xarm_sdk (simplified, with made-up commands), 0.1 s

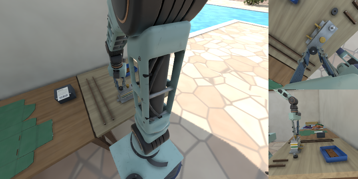R 389 -49 145, 0 0 -100, -59 -81 0, 31. Camera -15 94 625, 54 -34 -77, -54 -84 0
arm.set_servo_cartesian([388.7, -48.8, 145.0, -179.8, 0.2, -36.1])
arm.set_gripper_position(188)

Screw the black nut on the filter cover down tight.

arm.set_servo_cartesian([388.5, -48.7, 145.0, -179.8, 0.2, -49.6])
arm.set_gripper_position(128)
